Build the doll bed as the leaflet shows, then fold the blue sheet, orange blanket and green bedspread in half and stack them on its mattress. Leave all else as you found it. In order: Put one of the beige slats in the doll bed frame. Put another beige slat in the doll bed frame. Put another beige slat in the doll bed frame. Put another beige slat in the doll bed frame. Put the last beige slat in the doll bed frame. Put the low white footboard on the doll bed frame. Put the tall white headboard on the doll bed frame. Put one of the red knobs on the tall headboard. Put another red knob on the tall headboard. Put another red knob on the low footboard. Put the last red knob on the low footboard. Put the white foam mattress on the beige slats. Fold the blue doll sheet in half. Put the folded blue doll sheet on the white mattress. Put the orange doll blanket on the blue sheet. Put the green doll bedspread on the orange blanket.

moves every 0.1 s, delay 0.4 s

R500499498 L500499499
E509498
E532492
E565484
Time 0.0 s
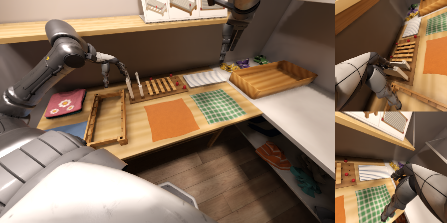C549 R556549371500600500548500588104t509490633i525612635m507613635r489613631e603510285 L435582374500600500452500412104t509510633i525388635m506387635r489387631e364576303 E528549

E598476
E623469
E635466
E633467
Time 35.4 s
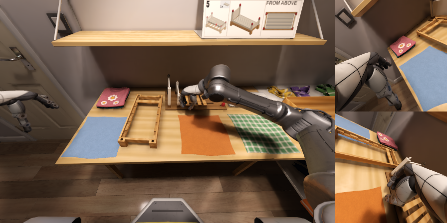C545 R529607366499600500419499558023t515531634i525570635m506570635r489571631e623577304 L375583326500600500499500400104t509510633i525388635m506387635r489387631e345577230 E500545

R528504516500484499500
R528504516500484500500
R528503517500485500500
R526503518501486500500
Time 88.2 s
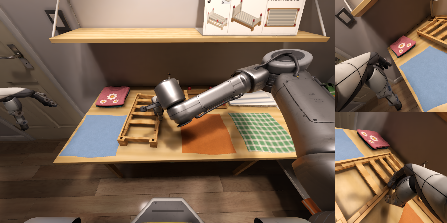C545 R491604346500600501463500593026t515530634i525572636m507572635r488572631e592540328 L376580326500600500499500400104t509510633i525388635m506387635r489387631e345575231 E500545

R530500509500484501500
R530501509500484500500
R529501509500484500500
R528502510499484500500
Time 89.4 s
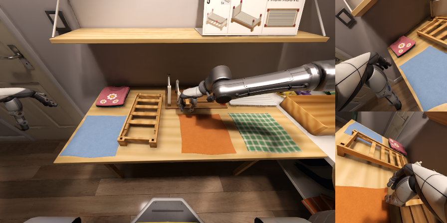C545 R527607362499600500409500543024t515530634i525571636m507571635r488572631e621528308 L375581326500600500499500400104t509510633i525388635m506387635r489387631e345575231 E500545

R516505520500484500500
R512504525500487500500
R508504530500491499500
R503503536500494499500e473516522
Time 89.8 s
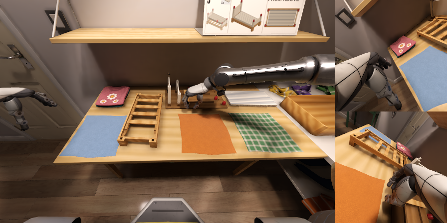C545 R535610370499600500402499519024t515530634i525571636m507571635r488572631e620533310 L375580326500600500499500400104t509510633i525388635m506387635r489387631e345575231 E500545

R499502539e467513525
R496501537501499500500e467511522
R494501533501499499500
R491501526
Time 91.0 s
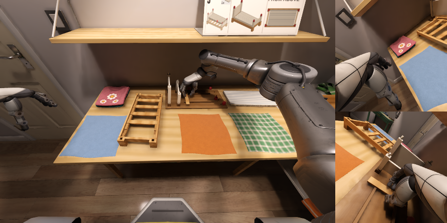C545 R533614404499600499400499499024t515530634i525571636m507571635r488572631e591549329 L375581326500600500499500400104t509510633i525388635m506387635r489387631e345575231 E500545

hold
R501501499
R501502499
R500502499
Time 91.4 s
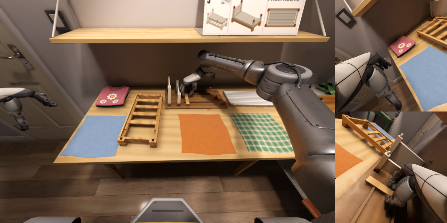C545 R533615405499600500400499499024t515530634i525571636m507571635r488572631e591549329 L375581326500600500499500400104t509510633i525388635m506387635r489387631e345575231 E500545

R500502499
R501503498
R501504498
R501503499
R500501499
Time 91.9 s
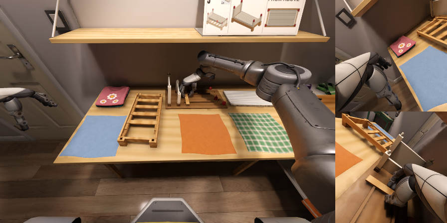C545 R533616405499600500400499499024t515530634i525571636m507571635r488572631e590550329 L375581326500600500499500400104t509510633i525388635m506387635r489387631e345575231 E500545

R500500499
hold
hold
hold
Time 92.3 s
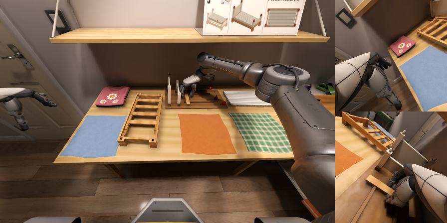C545 R533618405499600500400499499024t515530634i525571636m507571635r488572631e590551329 L375581326500600500499500400104t509510633i525388635m506387635r489387631e345575231 E500545

Rt501504500i500496500m500496500r500498500
Rt501505500i500494500m500495500r500496500
Rt501505500i500494500m500495500
Rt500503499i499498499m500499499r500495500
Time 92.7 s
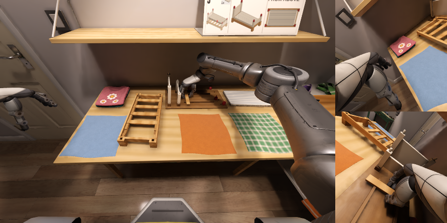C545 R533618405499600500400499499024t515530634i525571636m507571635r488572631e590551329 L375581326500600500499500400104t509510633i525388635m506387635r489387631e345575231 E500545

Rt501510497i499496498m500498499r500494500
Rt502517495i499493497m500497498
Rt502519494i499491497m500496498r500499500
Rt502518494i499490497m499495498r500497499
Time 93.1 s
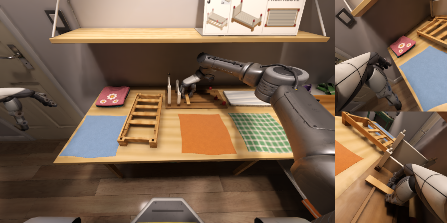C545 R533618405499600500400499499019t515532635i525567636m507567636r488568631e590551329 L375581326500600500499500400104t509510633i525388635m506387635r489387631e345575231 E500545

Rt501518494
Rt501517495
Rt501517495
R502498499t501517495
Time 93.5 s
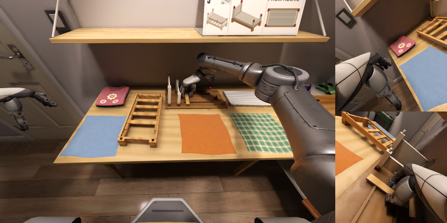C545 R533618405499600500400499499017t516534634i525567635m507567635r488566632e590551329 L375581326500600500499500400104t509510633i525388635m506387635r489387631e345575231 E500545

R503496498t501517495
R504494497t501517495
R506492497t501517495
R508490494t501517495
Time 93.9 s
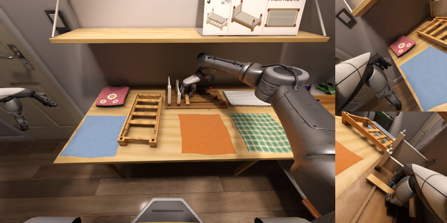C545 R533618405499600500400499499017t516534634i525567635m506567635r488566632e590551329 L375581326500600500499500400104t509510633i525388635m506387635r489387631e345575231 E500545

R510490489t501517495e512490495
R511491483t501517495
R511493476t501517495
R509493470t501517495
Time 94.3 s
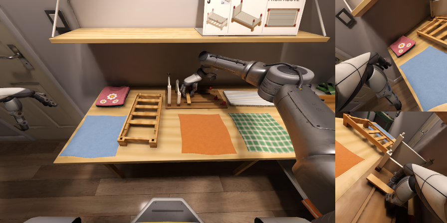C545 R535615403499600500400499499017t516534634i525567635m506567635r488566631e593549328 L375581326500600500499500400104t509510633i525388635m506387635r489387631e345575231 E500545

R506493465t501517495
R503494463t501517495m500496499e525487483
R501494463t500517495e521485484
R499493464499501500500t500517495
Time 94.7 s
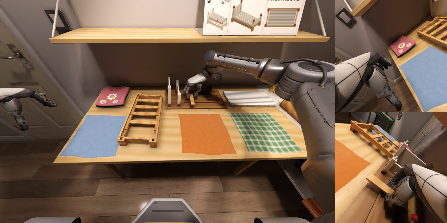C545 R539612394500600500400500499017t516534634i525567635m506567635r488566631e605544322 L375581326500600500499500400104t509510633i525388635m506387635r489387631e345575231 E500545

R497494466499503500500t500517494
R493495471499507500500t500517494
R488495475499511499500t500517495
R485496478499513499500t500517495
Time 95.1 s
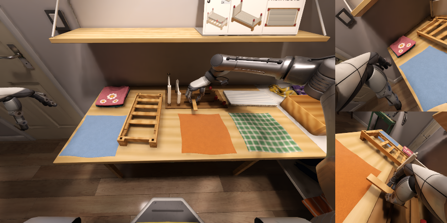C545 R539609378500600500400500500017t516534634i525567635m506567635r488566632e616537314 L375580326500600500499500400104t509510633i525388635m506387635r489387631e345575231 E500545

R483495480500514499500t500517495
R482495481500515499500t500517495e494476498
R481495481499516499500t500517495
R481495481499516499500t500517495
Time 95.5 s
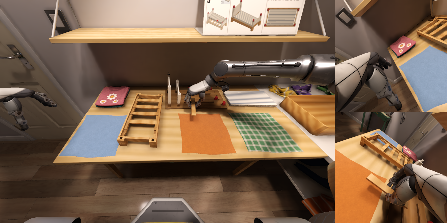C545 R534607367501600499401502515017t516534634i525567635m506567635r488566632e620530309 L375580326500600500499500400104t509510633i525388635m506387635r489387631e345575231 E500545

R482496480500515499500t500517495r500496498
R482496480500515499500t500517495
R481496481499516500500t500517495
R481496482499516500500t500517495r501498499
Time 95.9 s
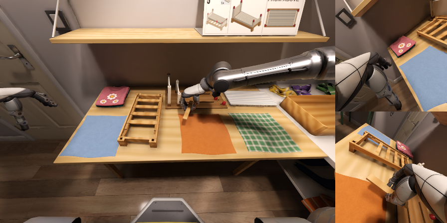C545 R526606359504600498408504538017t516534634i525567635m506567635r488566632e617521309 L375581326500600500499500400104t509510633i525388635m506387635r489387631e345575231 E500545

R480496482500515499500t500517494e489506511
R478496483500515499500t499517494
R477497485499516499500t499517495
R475499486498516500500t499517495
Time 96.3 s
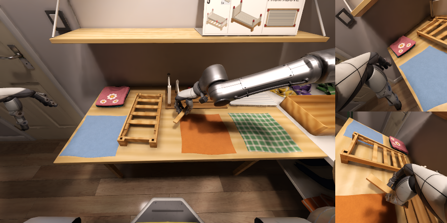C545 R517604351505600496419506558017t516533634i525567635m506567635r488565631e615523311 L375581326500600500499500400104t509510633i525388635m506387635r489387631e345575231 E500545

R474499487498515500500t499517495
R474498488498515499500t499517495
R473499487499515499500t499517495e461497518
R473499487499515499500t499517495
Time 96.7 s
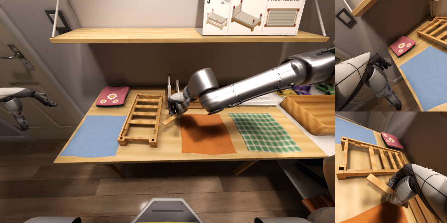C545 R507603344505600493435508576017t516533634i525567635m506567635r489566631e606525318 L375580326500600500499500400104t509510633i525388635m506387635r489387631e345575231 E500545

R473499487498515499500t499517495
R473499487498516499500t499517495
R474499487499516499500t499517495
R473499487499515499500t499517495
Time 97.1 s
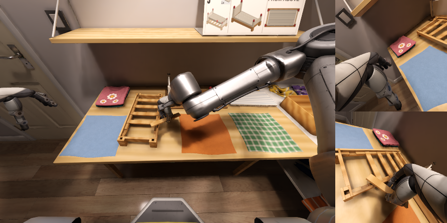C545 R494603339504599490455511588017t516533634i525567635m506567635r489566631e591524326 L376580326500600500499500400104t509510633i525388635m506387635r489387631e345575231 E500545

R472500488499515500500t499517495e454496505
R470501489499514501500t499517495
R470502490499514501500t499517495
R474504492500512502500t499517495
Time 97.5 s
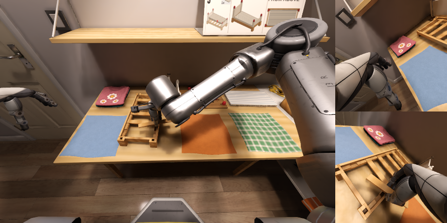C545 R482603334503599486477514596017t516533634i525567635m506567635r489566631e572524331 L376580326500600500499500400104t509510633i525388635m506387635r489387631e345575231 E500545

R481506494500508502500t499517495
R489505496500505501500t499517495m501496498
R495504498t499517495
R499503498500501501500t499517495i499491497
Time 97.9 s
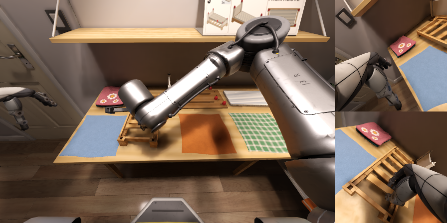C545 R469604330498599485498515599017t516533634i525567635m506567635r489566631e554524332 L376580326500600500499500400104t509510633i525388635m506387635r489387631e345575231 E500545

Rt499517495
Rt499517495
Rt499517495r499497499
Rt499517495
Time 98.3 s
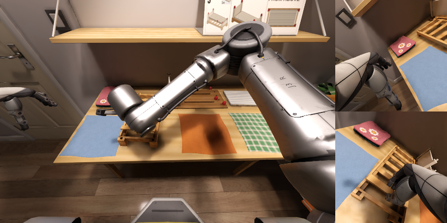C545 R465607329496599485503515599017t516533634i525567635m507567635r489566631e550526332 L376580326500600500499500400104t509510633i525388635m506387635r489387631e345575231 E500545

Rt499517495
R501501500t499517495
R501503500t499517495m499497499
R502504500500501501500t499517495
R502503499t499517495
R502502499t499517495m500496499
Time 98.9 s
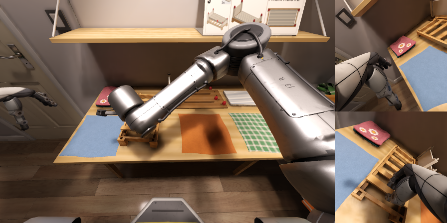C545 R465607329496599485503515599017t516533634i525567635m507567635r488566631e550526333 L376580326500600500499500400104t509510633i525388635m506387635r489387631e345575231 E500545

R502502499t499517495
R502501499t499517495
R502501499t499517495
R502502499500500499500t499517495
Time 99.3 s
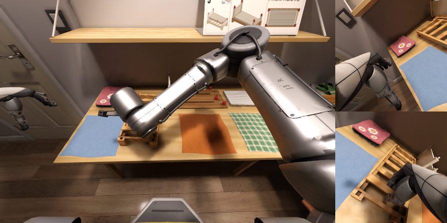C545 R466609329495599485503515599017t516533634i525567635m507567635r488566631e550528333 L376580326500600500499500400104t509510633i525388635m506387635r489387631e345575231 E500545

R501503499500499498500t499517495
R501504499500499498500t499517495
R501504499500500498500t499517495
R501503499500500498500t499517495
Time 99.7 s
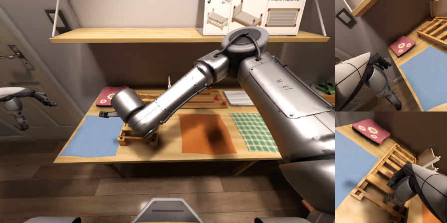C545 R466610329495599485503515599017t516533634i525567635m507567636r488566631e550529333 L376580326500600500499500400104t509510633i525388635m506387635r489387631e345575231 E500545

R500503500t499517495
R500502500t499517495
R501501500501500500500t498517495
R501501500502500499500t498517495
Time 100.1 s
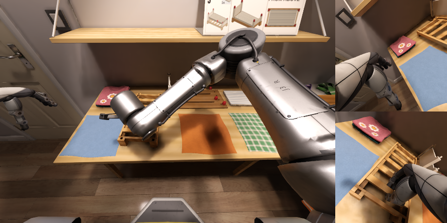C545 R466612329499599484503516599017t516533634i525567635m507567636r488566631e548529333 L376580326500600500499500400104t509510633i525388635m506387635r489387631e345575231 E500545

R501500500503500499500t498517495
R501500500504500500500t498517495
R501501499505500500500t498517495
R501501498505500500500t498517495
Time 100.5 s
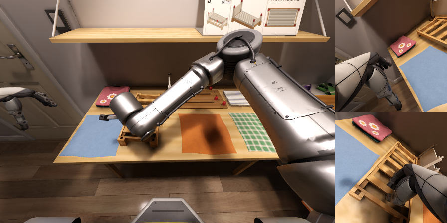C545 R466613330500599485503515599017t516533634i525567635m507567635r488566631e547529333 L376580326500600500499500400104t509510633i525388635m506387635r489387631e345575231 E500545

R501501498504500500500t498517495
R501501499t498517495
Rt498517495
Rt498517495
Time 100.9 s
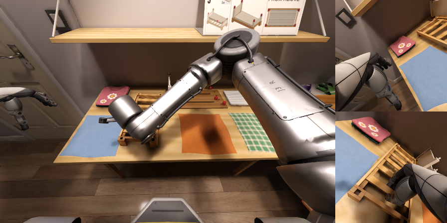C545 R466613330501600491503509600017t516533634i525567635m507567635r488566631e545529333 L376580326500600500499500400104t509510633i525388635m506387635r489387631e345575231 E500545

Rt498517495
Rt498517495
R501500499t498517495e498497499
R501499500t498517495
R501499500500499500500t498517495
Rt498517495i499492498
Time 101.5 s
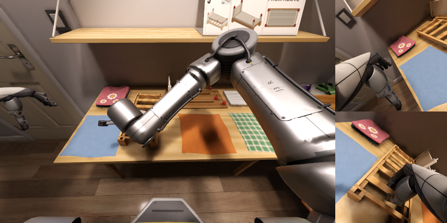C545 R466613330501600494503506600017t516533634i525567635m507567635r488566631e545529333 L376580327500600500499500400104t509510633i525388635m506387635r489387631e345575232 E500545

R501500499501500501500t498517495r501497499
R501500499501500502500t498517495
R502501500500500502500t498517494
Rt498517494
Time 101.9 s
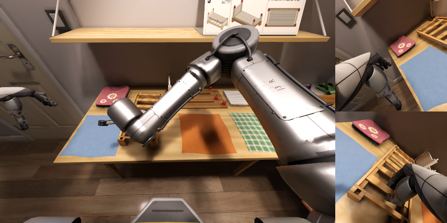C545 R466613330501600493502506600017t516533634i525567635m507567635r488566631e545528332 L376580326500600500499500400104t509510633i525388635m506387635r489387631e345575231 E500545

R501500499t498517494
Rt498517495
Rt498517495m500496498
Rt498517495
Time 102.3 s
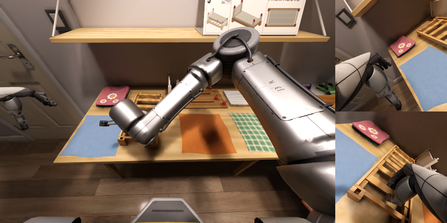C545 R466613330499600494502506600017t516533634i525567636m507567635r489566631e546529333 L376580326500600500499500400104t509510633i525388635m506387635r489387631e345575231 E500545

Rt499509498i499496499m500498499r500499499
Rt500500499i500500501m500500501r500500501
Rt500499500i500501500m500501500r500501500
hold
Rt500499500i500501499m500501500r500501499
Ri500501500m500502500r500502500
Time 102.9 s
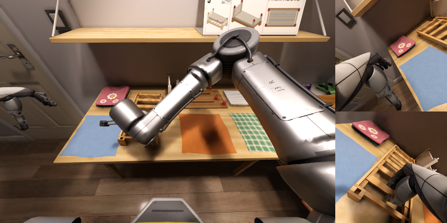C545 R466613330499600494502506600018t516533634i525567636m507567635r489566630e546529333 L376580326500600500499500400104t509510633i525388635m506387635r489387631e345575231 E500545

Rt500498500i500503500m500503500r500503500
R501499500
Ri500503500m500503500r500503500
Rt500501500i500501500
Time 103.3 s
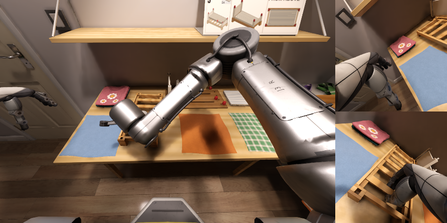C545 R466613330499600494502506600022t515531634i525569636m507568636r489567630e546529333 L376580326500600500499500400104t509510633i525388635m506387635r489387631e345575231 E500545

Rt500501500m499501500
Rr500501501
R501498499
R501497499
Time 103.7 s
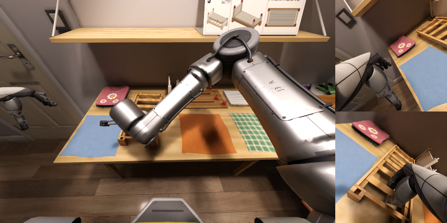C545 R466613330499600494502506600026t515529634i525572636m507572635r489571631e546529333 L376580326500600500499500400104t509510633i525388635m506387635r489387631e345575231 E500545

R501495499
R501492499
R501489499t500499500
R501488499
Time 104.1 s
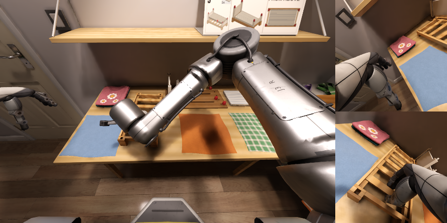C545 R466613330499600494502506600026t515530634i525572636m506572636r489572632e546529333 L376580326500600500499500400104t509510633i525388635m506387635r489387631e345575231 E500545

R502486501t500501500i499499500m500498500r500499500
R504482503t500501500
R506480504i500498500m500499500r500498500
R507479505t500505499i500496499m500499499
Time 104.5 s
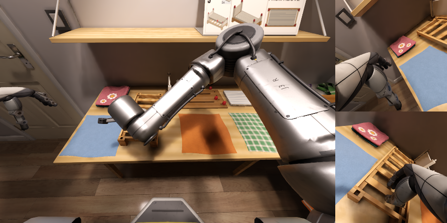C545 R466609330499600494502506600026t515530634i525572636m506572636r489572632e547526332 L376580326500600500499500400104t509510633i525388635m506387635r489387631e345575231 E500545

R505484504t500501500i500499500m500499500
R503492501
hold
hold
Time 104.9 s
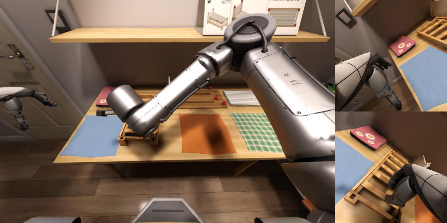C545 R468601332499600494502506600023t515531634i525570636m506570635r489570632e551521331 L376580326500600500499500400104t509510633i525388635m506387635r489387631e345575231 E500545

hold
R501499499500499500500
R501499499499497500500
R501498499497494500500e506505502
R501497498496491499500e511510504
